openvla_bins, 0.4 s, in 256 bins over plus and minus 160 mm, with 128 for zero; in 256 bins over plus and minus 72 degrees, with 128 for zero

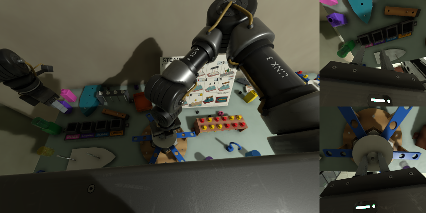R 20 125 530, 0 54 84, 94 -29 18, 30. L -423 3 489, 0 54 84, 91 36 -22, 44. Base. Camera 1447, 0 -54 -84

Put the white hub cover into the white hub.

128 131 133 128 128 128 50 128 128 128 128 128 128 102 128 128 128
